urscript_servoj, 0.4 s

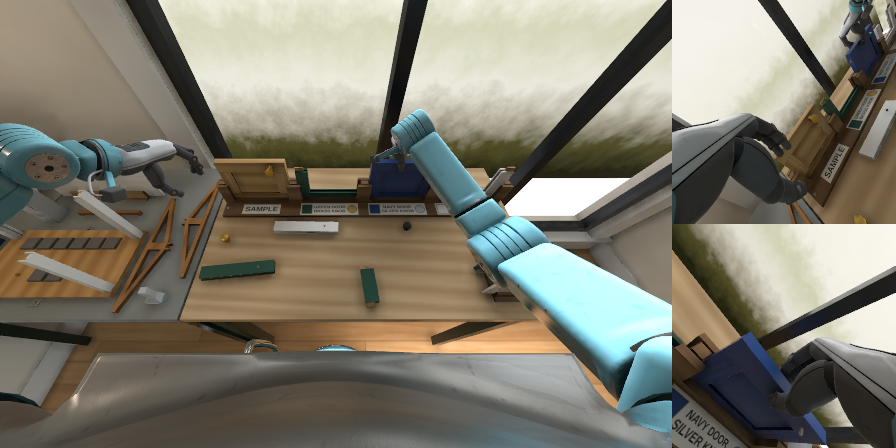R joints 51 11 -36 71 2 -76 26, 644 -197 170, 7 -27 -96, 100 -1 7, 15, tips 16 31 125, 24 60 126, 7 61 125. L joints 23 72 -19 116 67 -50 11, 482 340 262, 19 -8 -98, -91 37 -20, 49, tips 15 -15 124, 24 -79 126, 6 -78 125. Torso joints 387. Base. Head 0 56. Camera 114 0 631, 56 0 -83, 0 -100 0
servoj([0.8966, 0.1930, -0.6285, 1.2392, 0.0273, -1.3300, 0.4473]) # right
rq_move(216) # right
set_thumb([0.016, 0.031, 0.125]) # right
set_index([0.024, 0.060, 0.126]) # right
set_middle([0.007, 0.061, 0.125]) # right
servoj([0.4050, 1.2603, -0.3316, 2.0218, 1.1708, -0.8705, 0.1894]) # left
rq_move(126) # left
set_thumb([0.015, -0.015, 0.124]) # left
set_index([0.024, -0.079, 0.126]) # left
set_middle([0.006, -0.078, 0.125]) # left
set_torso([0.387])
set_base([0.000, 0.000, 0.0000])
set_head([-0.0003, 0.9782])

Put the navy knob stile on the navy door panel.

servoj([0.8980, 0.1931, -0.6279, 1.2414, 0.0275, -1.3332, 0.4469]) # right
rq_move(199) # right
set_thumb([0.016, 0.027, 0.125]) # right
set_index([0.024, 0.064, 0.126]) # right
set_middle([0.006, 0.065, 0.126]) # right
set_thumb([0.016, -0.015, 0.124]) # left
